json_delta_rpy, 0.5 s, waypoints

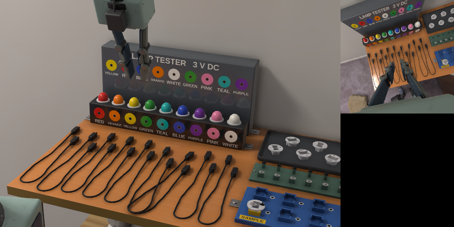R 516 -171 245, 34 -9 -94, -26 -97 0, 21. Camera -472 -319 610, 90 7 -42, 9 -100 2

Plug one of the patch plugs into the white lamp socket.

{"arm": {"position": {"x": 33.3, "y": -146.6, "z": -114.3}, "rotation": {"roll": -1.0, "pitch": -3.0, "yaw": -0.3}}}
